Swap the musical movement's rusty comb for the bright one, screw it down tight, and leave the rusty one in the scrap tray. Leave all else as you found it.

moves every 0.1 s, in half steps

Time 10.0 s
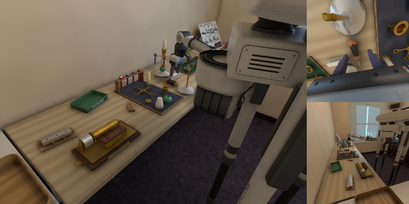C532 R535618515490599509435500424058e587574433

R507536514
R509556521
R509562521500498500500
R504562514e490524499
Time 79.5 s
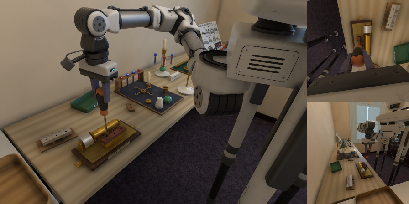C532 R461583375502600501420501559031e524530437

R500498500500624500500e497508502
R500498500500624500500e499506503
R500500500499622498500e503502501
R500500500500622500500e503500501
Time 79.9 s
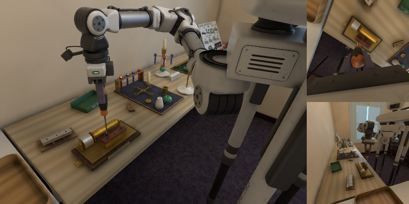C532 R461583375502600499494501600031e524531437

R500500500500622500500e507496500
R500500500500624500500e506500501
R500500500499624498500e506500501
R500498500500622500500e503508505
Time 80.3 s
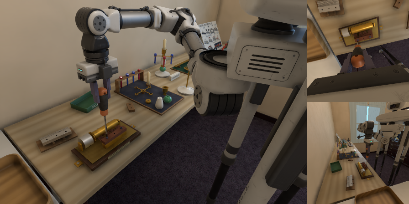C532 R460583375502600498573500569031e525531437

R500500500500622500500e507496500
R500500500500616500500e504504502
R500500500500576500500e498512504
R500500500
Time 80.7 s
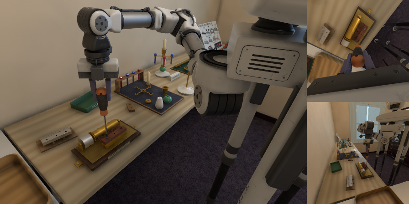C532 R460583375500600498599500510031e526532438

R500500500500504500500
hold
hold
R501506502
R501512502500492500500
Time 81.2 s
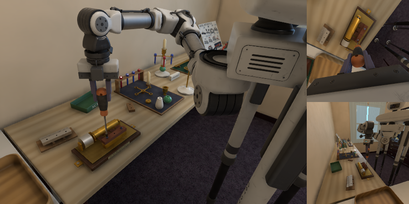C532 R461584375500600498599500510031e526533438

R501510502500454500500
R502504499500408500500
R502504499500384500500e475554509
R500504500499378498500e482528502
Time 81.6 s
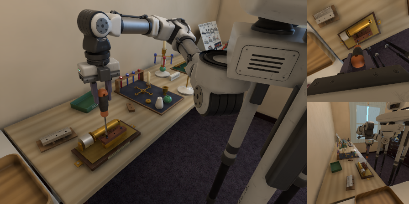C532 R461584375500600498574501567031e522540440

R500504500499378498500e488514501
R500504500501378497500e494496499
R502504499500378500500e493500497
R502504499500376500500e498494497
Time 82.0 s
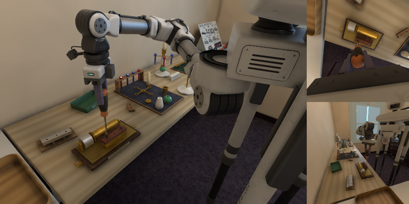C532 R461584375501600500498500600031e521541440

R502504499499376498500e498492497
R500504500501378497500e497496499
R502502499501378497500e496502501
R502502499500376500500e497504499
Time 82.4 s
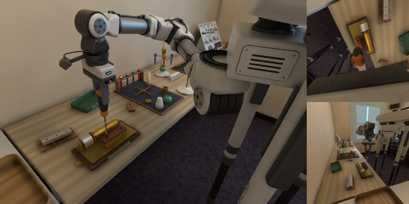C532 R460584375501600501423500563031e520540439

R502502499500376500500e502496499
R500502500499378498500e500500500
R500502500501378497500e504496502
R500502500500378500500e499510503
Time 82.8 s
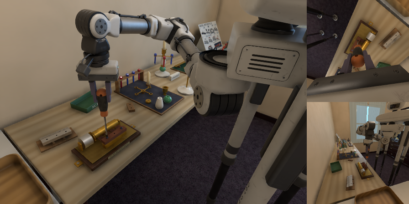C532 R460584375500600502402500481031e521540439

R503502501500378500500e503504501
R501502502500378500500e502512503
R500502500500378500500e506502501
R500502500500380500500e498512501
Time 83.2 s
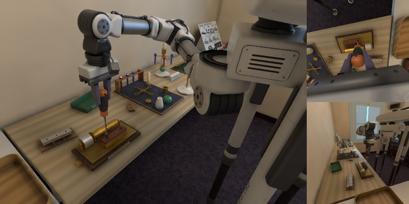C532 R461584375498600501450500413031e521541440

R500502500500380500500e506500501
R500502500500386500500e505506504
R501502502500426500500
R500502500500470500500
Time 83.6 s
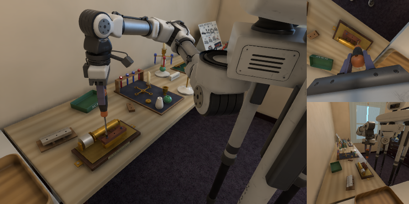C532 R461584375498600500512500401031e522543440

R500502500
hold
R500498500
R500480500
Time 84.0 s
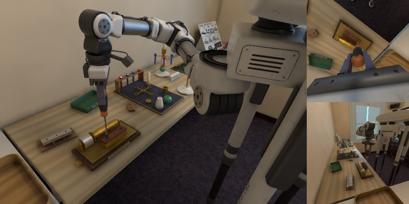C532 R461584375498600500513500401031e521543440

R502458503500506500500
R508432519500534500500e528454495
R515420540499568503500e558436493
R522428562499594506500e585438494
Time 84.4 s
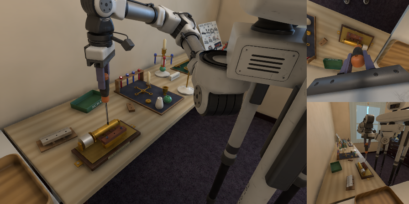C532 R463570381496600501481500402031e527535439

R528450578499606506500e600452495
R531474593499612506500e609464494
R534490600498614508500e613476489
R534500605497614509500e610482484
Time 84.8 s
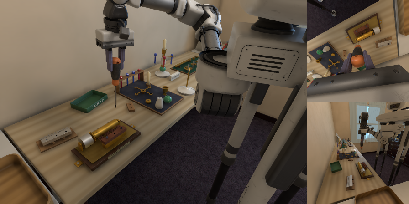C532 R469565400493600504417496445031e549527438

R534500605494614509500e599490482
R534500605494614509500e578514491
R535502602494612509500e573516490
R535502602493612512500e570500479
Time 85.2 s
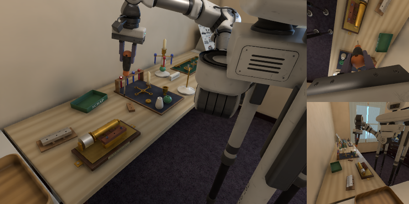C532 R476566421490599506403488522031e566529435

R535500602492614513500e565494475
R535500599490614514500e552516487
R532502599487612513500e541516489
R532504601487612513500e538502484
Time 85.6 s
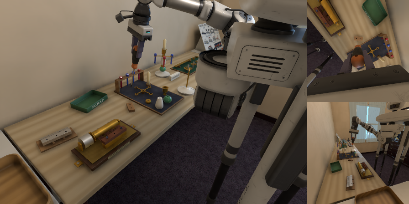C532 R483566442486599508451486586031e578530432

R534502600488612515500e532496483
R532500599487612516500e524518496
R531502600485612517500e516518499
R529502601483612518500e512508497
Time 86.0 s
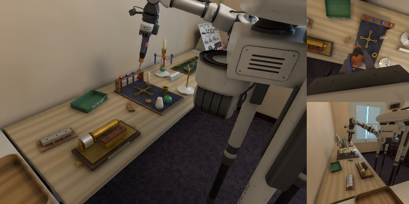C532 R490567462482598511529495595031e583532430

R529500601483610518500e507492493
R531500600482610519500e501488494
R529500601482610519500e496508505
R529502601480610521500e490526517
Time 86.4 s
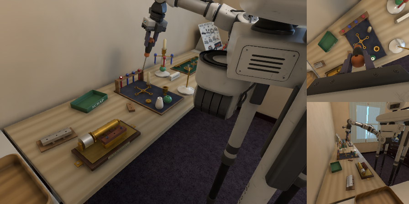C532 R496567483479597514588513546031e584531430

R527502602478610522500e484520516
R527502602478610522500e479504512
R529500604478610522500e471502514
R529500604477608523500e465502516
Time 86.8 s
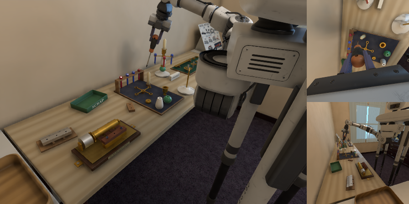C532 R502567504475596516590529468031e579534433

R529504604476608526500e460506520
R525518594475608527500e462510518
R522540579473608525500e469522518
R518568560472608526500e488532515
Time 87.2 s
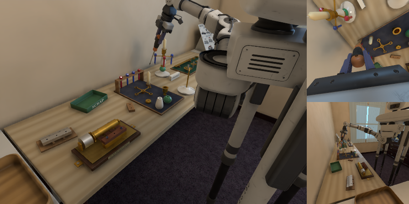C532 R507573523472594519536528411031e571537437

R516592545472606526500e505544511
R515602536471604529500e514546507
R514600532472598526500e512546504
R512582525477582523500e507538507
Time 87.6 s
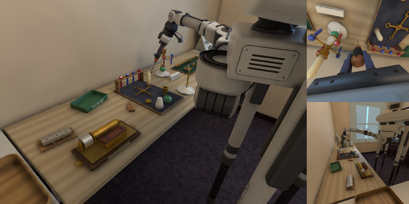C532 R511593530469593521464509407031e572546439

R509564518482560517500e505528504
R505546511489532509500
R502534503495512503500
R500518500
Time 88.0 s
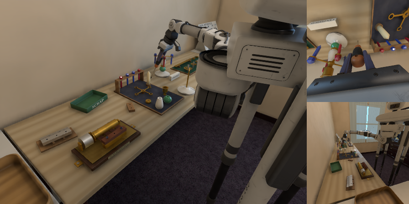C532 R511603532468592522445500417031e573551440

hold
hold
hold
R500498500500500500507
R502500499
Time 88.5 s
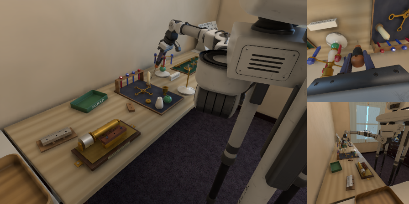C532 R511603532468592522445500417031e573551440

R510504493498500497500
R523512484496500493500
R537522475494500492500
R545532470493500490507
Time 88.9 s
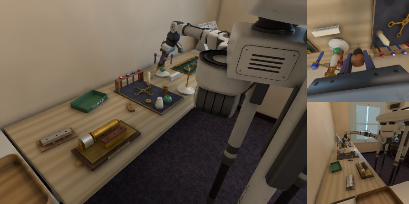C532 R517605528472594519445500417032e576551438

R547542469492500488500
R547548469492500488500e530504487
R546552472492500488500e523506492
R543554474492500491500e522510490
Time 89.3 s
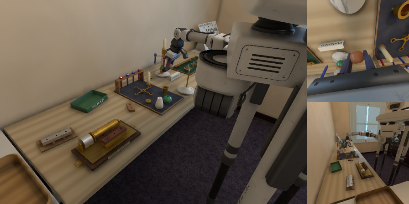C532 R526615522479597514445500417032e583552436

R537560475492500491500
R532564479492500488500
R527564482492500488500
R523564484493500490500
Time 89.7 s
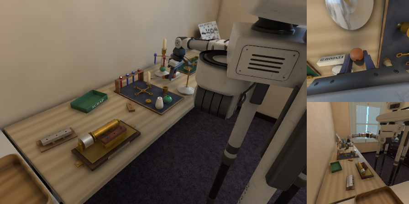C532 R533628518486599509445500417032e585557435

R518562488496500493500
R512552492e499518503
R507538496499500498500
R503526498
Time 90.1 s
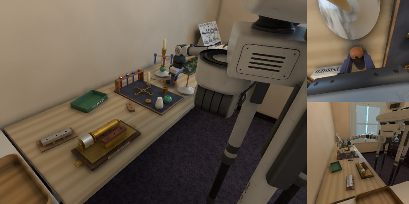C532 R535638516488599508445500417032e586561435

R502514499
hold
hold
R500500500499500498514
hold
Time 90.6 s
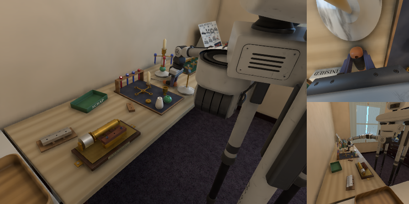C532 R535639516488599507445500417032e585562435

hold
hold
hold
hold
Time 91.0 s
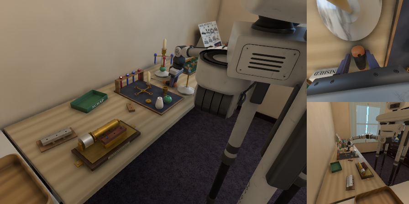C532 R535639516489599507445500417046e585562435

hold
hold
R500476500500500500491
R498452497
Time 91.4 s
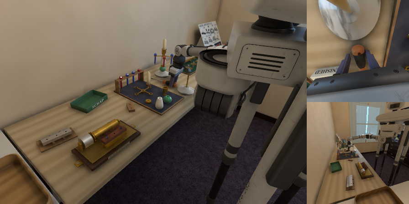C532 R535636516489599507445500417046e585561435

R493424486499492503500
R483412468495484503500e514452488
R469414444492474506500e517452486
R459430421490468507500e524464482
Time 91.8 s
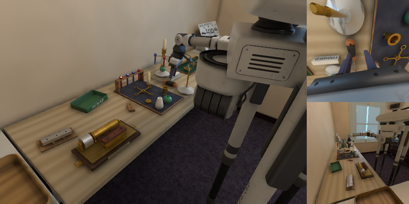C532 R530620508485599502456496410037e588552433

R450458404490464507500e529478478
R446482394489464509500e527490482
R444498391489466509500e527500482
R444500391491466511500e525506483
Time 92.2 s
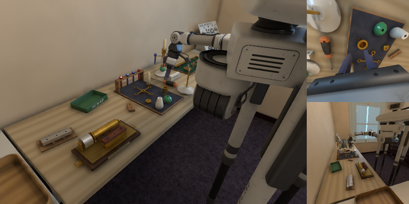C532 R520616486480598492480488403037e594549428

R443500389491466511500
R443500389492468513500
R441500390493468514500e513518494
R442502392493468514500e509518496
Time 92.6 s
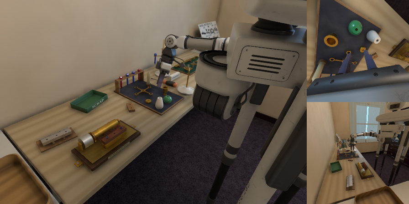C532 R508615464475595482505483402037e598552426

R444500391493468514500e504520499
R444500391493468514500e499522503
R444500391494468516500e494524506
R444500391495468518500e491528508
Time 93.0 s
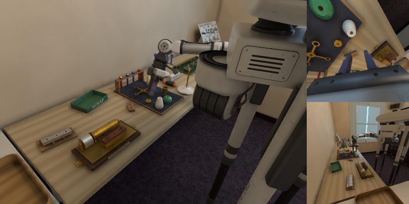C532 R496615441470591472529481406037e598556426

R444498391495470518500
R442498392495470518500
R442498392496470519500
R444500391495470521500e476534518
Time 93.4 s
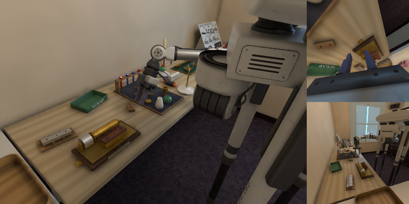C532 R485615419466586463550484415037e595563429

R444498391496472522500
R445498393497472521500
R445498393497472521500
R445502393497474521500
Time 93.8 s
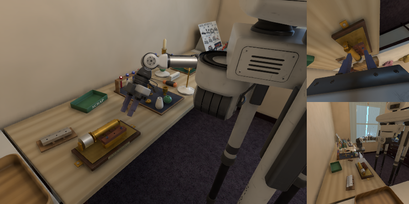C532 R473615397462580454568491428037e587570434

R446504399498476523500e443536523
R454508410499478520500e444530521
R470516441498486516500e463524510
R486524471498492508500
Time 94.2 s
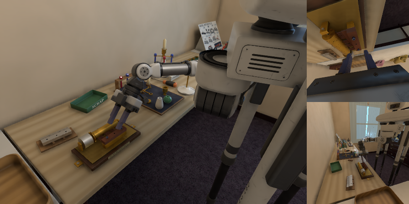C532 R465617381458575448578499437037e576576438

R494516492
R499506498
hold
hold
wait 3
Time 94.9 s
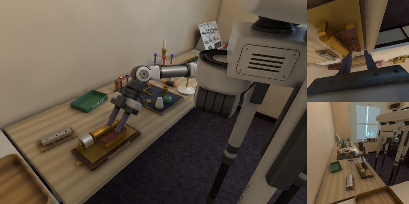C532 R465618380459574447578500438037e575577438

R500516500
R499532498
R499536498
R499528498
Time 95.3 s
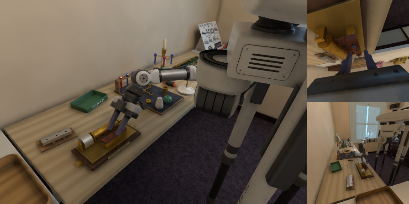C532 R465623380459574447578500438037e575580438

R500516500
hold
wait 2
R500500500500500500463
hold
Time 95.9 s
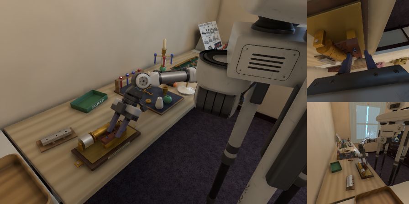C532 R465625380458574447578500438037e575581438

hold
hold
hold
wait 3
R500498500
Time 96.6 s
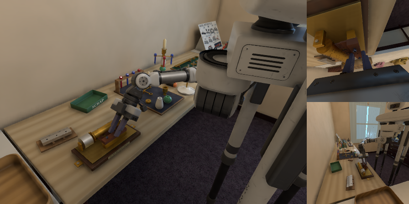C532 R465625380458574447578500438022e575581438

R500494500
R500490500
R500488500
hold
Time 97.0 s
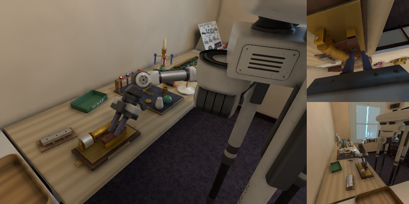C532 R465624380459574447578500438022e575580438

hold
R501496502
hold
hold
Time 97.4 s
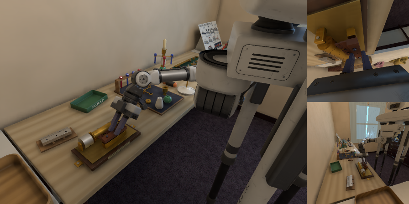C532 R465623380459574447578500438022e575580438

R500500500
hold
hold
R500478500
R496458505
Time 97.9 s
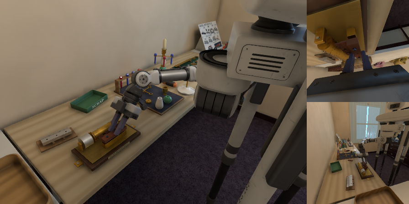C532 R465622380459574447578500438022e575580438

R483450528501498502500
R466458554500496500500
R453472577500494500500
R446486589500494500500e452494515
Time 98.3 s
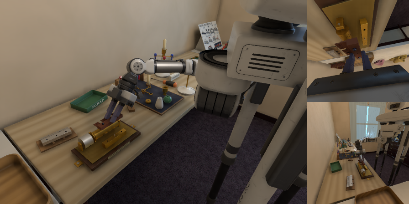C532 R459614390460575447580500440022e570577440

R444494593498494501500
R444496593499494503500
R444498593501494502500
R443498591501494502500
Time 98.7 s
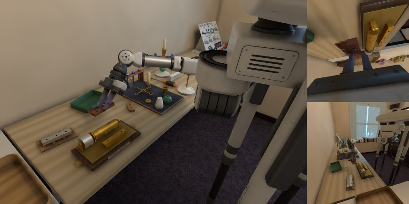C532 R447614409463574444583500444022e559578443

R443498591500494500500e432494510
R444498593500494500500e426488509
R443498594503492501500e420484506
R443500594501492502500e416488501
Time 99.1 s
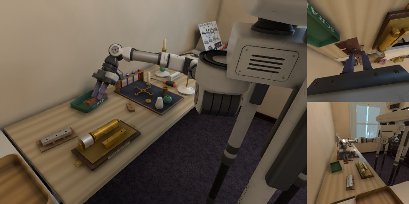C532 R436613428466574442586500449022e544576444

R444506593500494500500
R446516589500496500500
R451528578503494501500
R461540564
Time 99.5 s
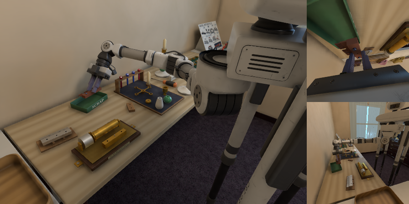C532 R425617446468574440588500453022e525575442

R475540541
R490532521500498500500
R497518507
hold
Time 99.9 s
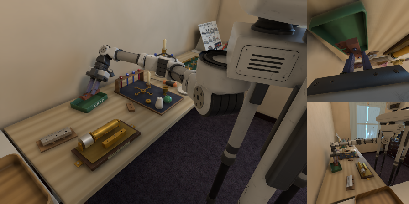C532 R421624452469574440589500454022e516577440

hold
hold
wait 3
R503496501
hold
